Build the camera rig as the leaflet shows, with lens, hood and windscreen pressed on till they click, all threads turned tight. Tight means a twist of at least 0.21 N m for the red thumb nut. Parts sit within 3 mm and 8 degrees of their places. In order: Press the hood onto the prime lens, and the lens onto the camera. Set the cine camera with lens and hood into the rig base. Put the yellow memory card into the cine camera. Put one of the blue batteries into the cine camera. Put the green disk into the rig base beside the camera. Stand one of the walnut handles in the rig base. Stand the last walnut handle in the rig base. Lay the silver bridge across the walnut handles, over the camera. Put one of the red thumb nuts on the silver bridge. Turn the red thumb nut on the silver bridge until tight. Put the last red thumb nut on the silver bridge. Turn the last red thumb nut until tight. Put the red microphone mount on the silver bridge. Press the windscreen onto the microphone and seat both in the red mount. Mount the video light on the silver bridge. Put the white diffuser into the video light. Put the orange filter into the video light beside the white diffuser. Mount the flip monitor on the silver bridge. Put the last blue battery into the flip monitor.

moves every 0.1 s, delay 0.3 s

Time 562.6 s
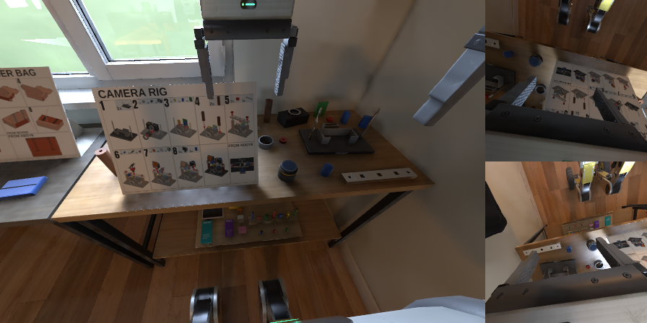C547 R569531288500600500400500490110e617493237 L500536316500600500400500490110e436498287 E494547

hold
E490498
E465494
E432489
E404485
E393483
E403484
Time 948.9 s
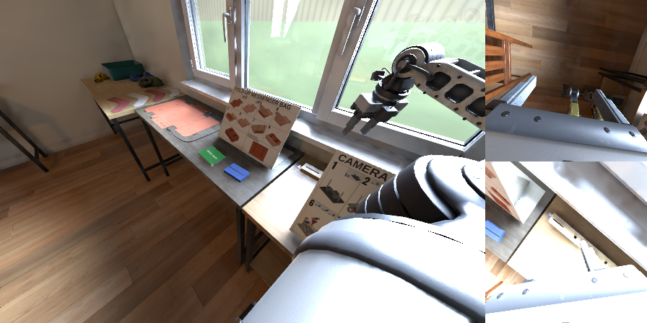C541 R590573360497596528599500510053e614540277 L388557246491599512577500564110e387512170 E460541

B498500503
B491500500
R501500500 B481500500
L501499499 B471500500
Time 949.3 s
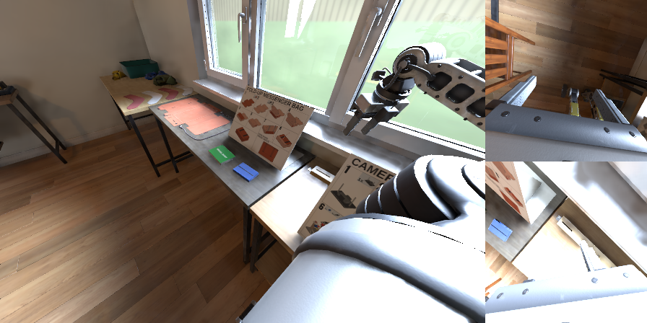C541 R590573359497596528599500510053e613540278 L389557246491599512577500564110e388511168 E460541

B462500500
B454500500
B448500500
B442500501
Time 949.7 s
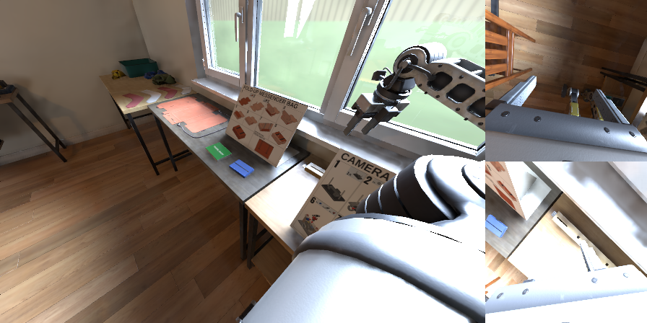C541 R591573359497596528599500510053e611540279 L389557246491599511577500564110e387511170 E460541

R500500499 B438500501
B435500500
B433500500
B433500500
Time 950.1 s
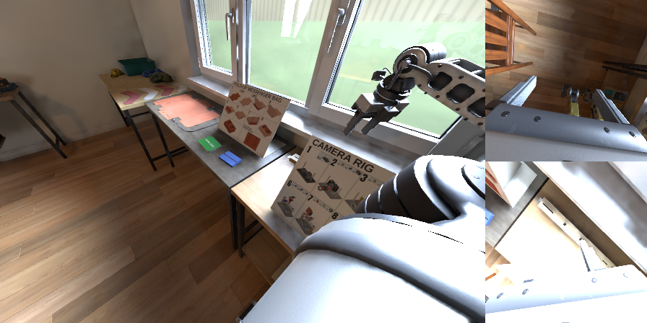C541 R591573359497596528599500510053e611540280 L389557246491599511577500564110e386511171 E460541

B435500500
B437500500
B441500501
B447500501
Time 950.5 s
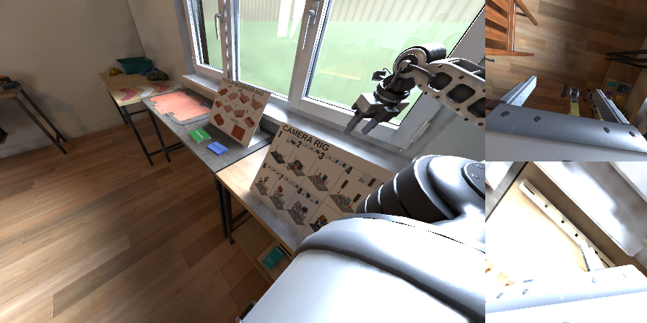C541 R590573359497596528599500510053e610540281 L389557246491599512577500564110e386511171 E460541

B455500500
B462500500
B471500500
B480500500
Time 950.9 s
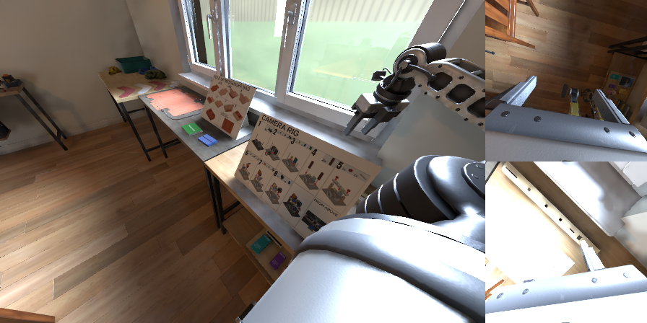C541 R590573359497596528599500510053e611540280 L389557246491599512577500564110e386511171 E460541

B489500500
B497500497
B501500487
B501500472
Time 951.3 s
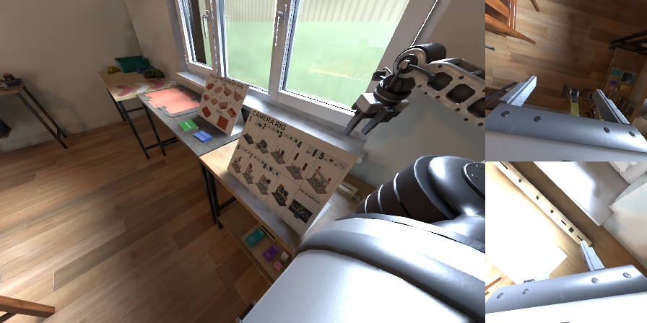C541 R590573359497596528599500510053e612540278 L389557246491599512577500564110e387511169 E460541

R502500500 B500500458
L501499501 B499500446
R501500499 B499500438
B500500432
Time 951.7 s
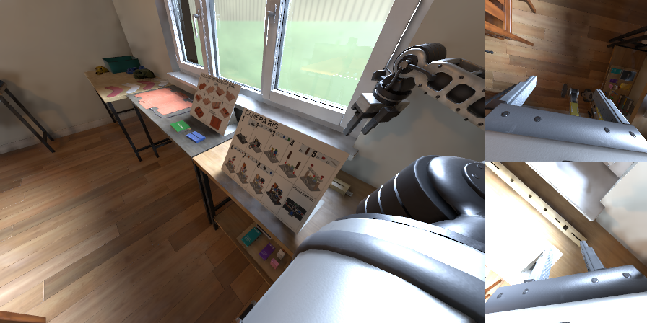C541 R591573359497596528599500510053e612540279 L389557246491599512577500564110e389511166 E460541

B500500429
R500500500 B500500429
B500500433
B500500439
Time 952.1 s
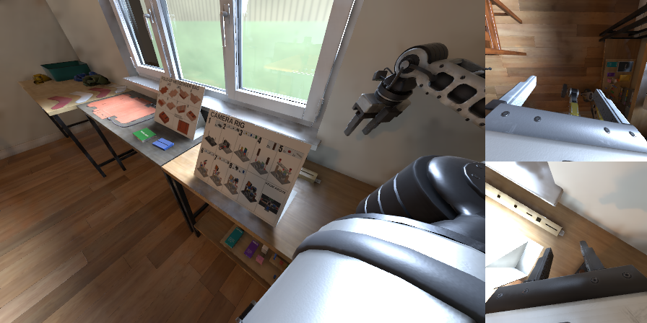C541 R591573359497596528599500510053e611540280 L389557247491599511577500564110e389511165 E460541

B500500448
B500500460
R499500501 B500500474
L500501499 B500500488
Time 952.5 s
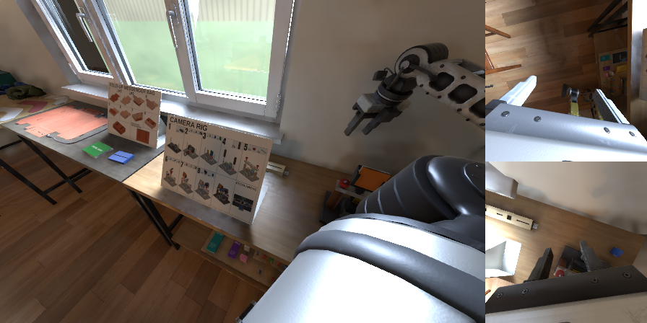C541 R591573359497596528599500510053e612540279 L389557246491599511577500564110e389511166 E460541

R498500501
R499500500 L499500499
hold
hold
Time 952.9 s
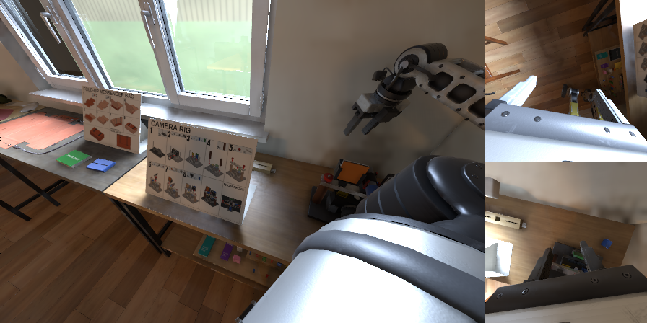C541 R591573359497596528599500510053e613540278 L389557246491599511577500564110e388511169 E460541

hold
R507509498499499499500
R516519496498496498500
R526530494494489494500
R533538492490481490500
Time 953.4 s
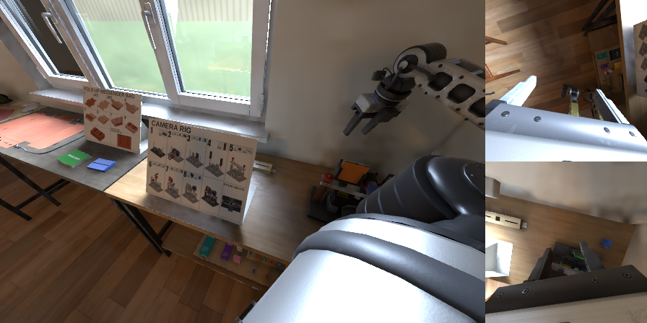C541 R591573359497596528599500510053e613540278 L389557246491599512577500564110e388511168 E460541

R537542490486475488500e499496506
R538542490484473488500e497497513
R538542490482472490500e495497520
R538542489482472491500e494497523
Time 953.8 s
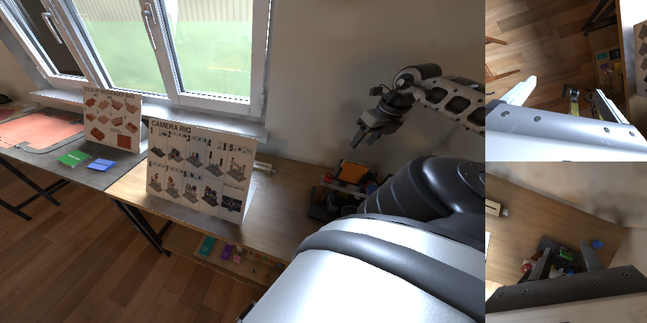C541 R601586357502598519596493527053e613539276 L389557246491599512577500564110e388511168 E460541

R537542490483475493500e493498522
R535539491486479496500e491501524
R528531493491487498500e493502518
R519521496497495499500e496503509
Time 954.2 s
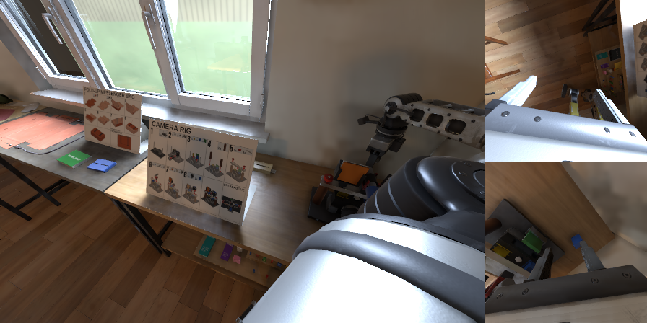C541 R618605352514599495575492566053e611538283 L388558246491599512577500564110e388512168 E460541

R510511498
hold
hold
hold
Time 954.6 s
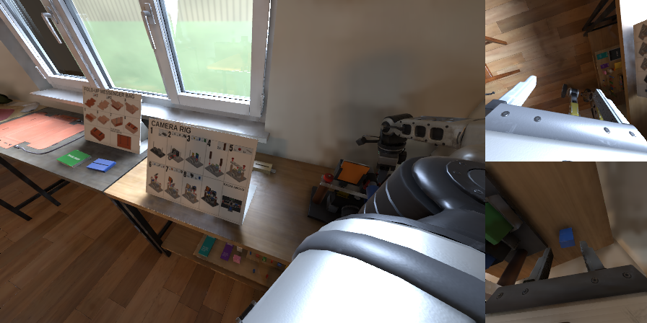C541 R631619349521597484559500581053e608538291 L389557246491599512577500564110e388511168 E460541

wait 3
R501506498
R503512497
R504516497
R503517497
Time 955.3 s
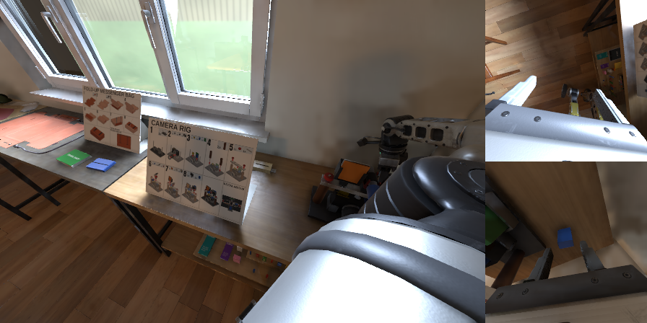C541 R631619349521597485559500580053e608538291 L389557246491599512577500564110e388511168 E460541

R503514497
R503510498
R501505499
hold
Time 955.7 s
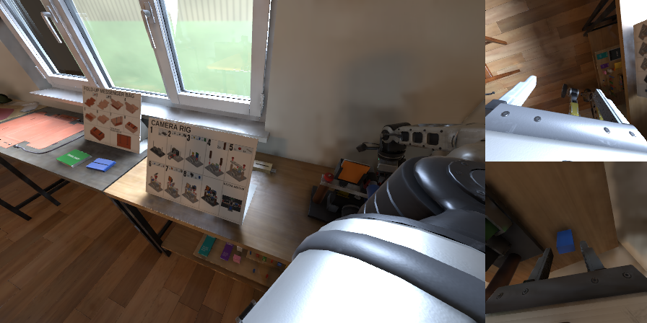C541 R633625348521597485559500580053e608539293 L389557246491599512577500564110e388511168 E460541

R500500500
hold
R500500500500500500476
hold
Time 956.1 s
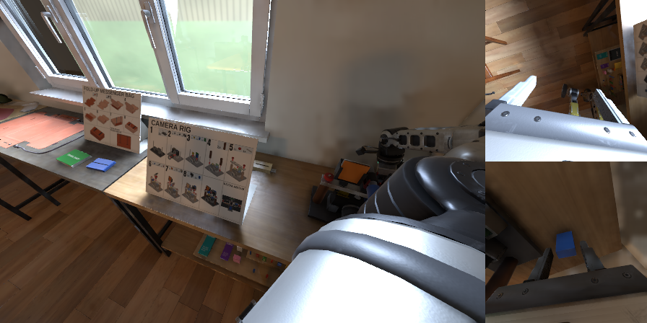C541 R633628347521597485559500580053e607540294 L389557246491599512577500564110e388511168 E460541

R500500500
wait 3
R500488500
R500474500500502500500
R499458498501511500500e508495484
